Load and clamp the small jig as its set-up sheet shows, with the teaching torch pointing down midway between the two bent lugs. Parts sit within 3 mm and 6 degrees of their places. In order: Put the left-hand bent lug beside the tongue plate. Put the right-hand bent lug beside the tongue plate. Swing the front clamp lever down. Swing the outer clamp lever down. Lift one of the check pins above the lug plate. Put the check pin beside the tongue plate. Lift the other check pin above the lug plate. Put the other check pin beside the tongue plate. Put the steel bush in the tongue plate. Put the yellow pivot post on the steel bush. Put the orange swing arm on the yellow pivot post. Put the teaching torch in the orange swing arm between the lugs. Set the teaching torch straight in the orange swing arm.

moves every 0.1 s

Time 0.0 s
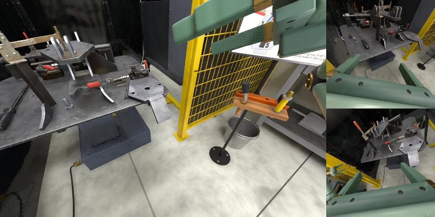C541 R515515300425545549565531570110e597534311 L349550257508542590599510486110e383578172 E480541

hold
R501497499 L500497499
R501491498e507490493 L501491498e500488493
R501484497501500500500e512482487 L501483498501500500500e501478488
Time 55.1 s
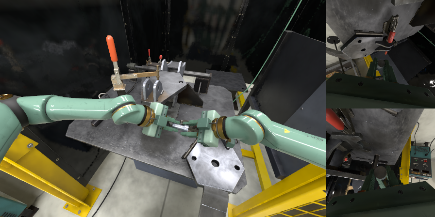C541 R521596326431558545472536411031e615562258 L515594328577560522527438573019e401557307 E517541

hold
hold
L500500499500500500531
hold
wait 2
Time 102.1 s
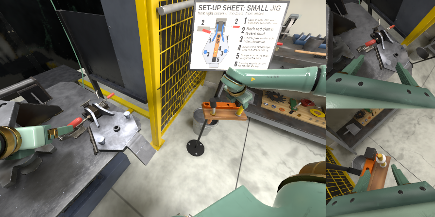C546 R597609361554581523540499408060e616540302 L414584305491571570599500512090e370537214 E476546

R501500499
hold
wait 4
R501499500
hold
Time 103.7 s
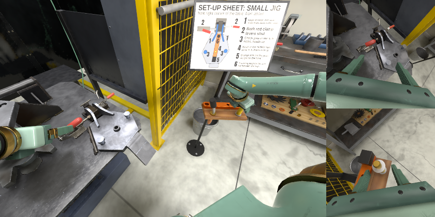C546 R606620363554581523540500408060e617543301 L414584305491571570599500512090e370537214 E476546

R510515504
R509512503
R505506501
hold
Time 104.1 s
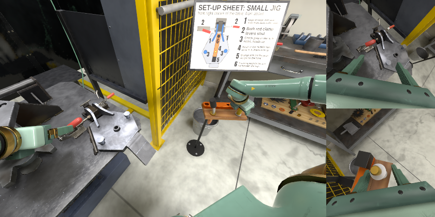C546 R608624365554581524540500408060e616544302 L414584305491571570599500512090e370537214 E476546

hold
R500500500501500500460
R500500500500500500460
R500499500500500500460
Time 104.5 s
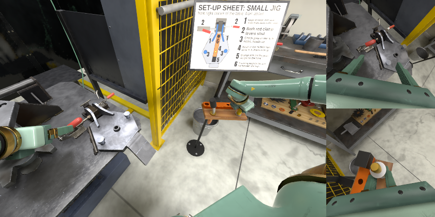C546 R608624365554581524540500408021e616544302 L414584305491571570599500512090e370537214 E476546

R500499500500500500490
R500499500500500500490
R500499499500500500490 L500499499
hold
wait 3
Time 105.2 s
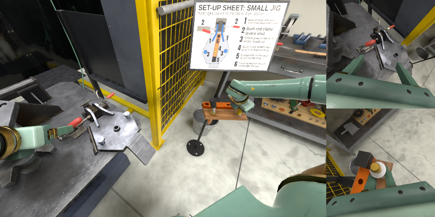C546 R609624365554581524540500408021e616544302 L414584305491571570599500512090e370537214 E476546

R500488500
R499476500
R498468500
R497467500
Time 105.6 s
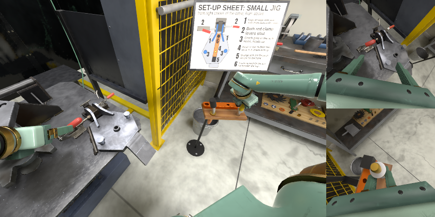C546 R608615365554581524540500408021e618542299 L414584305491571570599500512090e369537214 E476546

R492473498500499500500
R486481495499497500500
R477488492499494500500e500495501
R468492489499492501500e497494504
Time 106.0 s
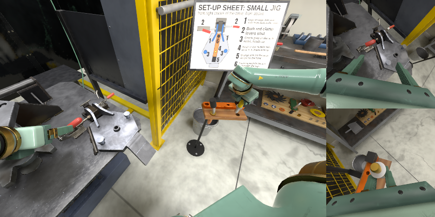C546 R600608362551582526546499411021e619541298 L414584305491571570599500512090e369537214 E476546

R457493484498490501500
R449494481497487502500
R445496479497486502500
R442496478497485502500
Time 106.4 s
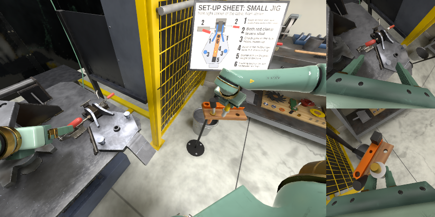C546 R578606354544584532563497422021e615539303 L414584305491571570599500512090e369537214 E476546

R441497478497485502500e477492523
R440497479497484502500e473491525
R440496480498484502500e468492526
R439496480499483502500e465493526
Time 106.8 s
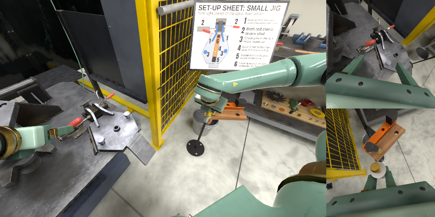C546 R552605345533586539579497439021e604535313 L414584305491571570599500512090e370537214 E476546

R439496480499482502500e460494525
R439496481500481501500e456494524
R438495483501480501500e453496521
R438494484501479501500e451495517
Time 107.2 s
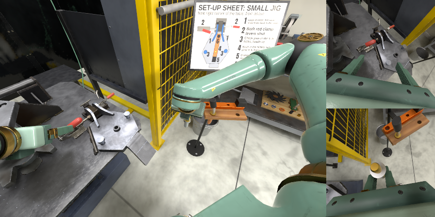C546 R526603337519586547594498465021e585533324 L414584305491571570599500512090e370537214 E476546

R437494485502478501500e449495514
R437494488503477501500e450491510
R435493492503476501500e449488505
R434493494503476501500e453492502
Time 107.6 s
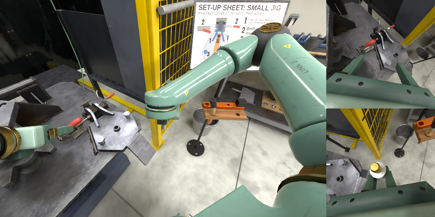C546 R498601333501585553600499498021e563529328 L414584305491571570599500512090e370537214 E476546

R434493497503476501500e458499500
R435494502503477501500e462503498
R434495506502477501500e466505497
R436495508502477501500e471509497
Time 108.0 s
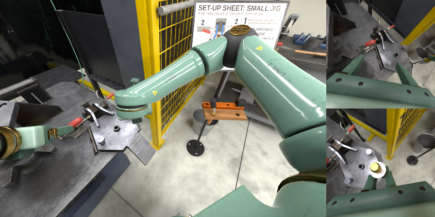C546 R470600335482583553595499532021e545530328 L414584305491571570599500512090e370537214 E476546

R437496509502478502500e472510496
R440498510502479502500
R448500509502482502500
R459503507501486501500
